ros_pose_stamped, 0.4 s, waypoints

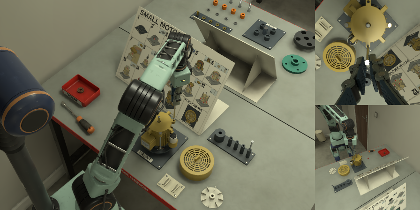R 507 100 292, 0 -1 -100, 43 90 -1, 9. Base. Camera -235 -498 1458, 45 42 -78, 69 -72 1
pose: {position: {x: 0.5066, y: 0.0998, z: 0.2923}, orientation: {x: 0.220, y: 0.976, z: -0.004, w: 0.002}}
gripper: {position: 0.0087}
base: {forward: 0.0000, left: 0.0000, turn_left: 0.000}

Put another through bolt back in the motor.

pose: {position: {x: 0.5071, y: 0.1008, z: 0.2413}, orientation: {x: 0.145, y: 0.989, z: -0.001, w: 0.000}}
gripper: {position: 0.0000}
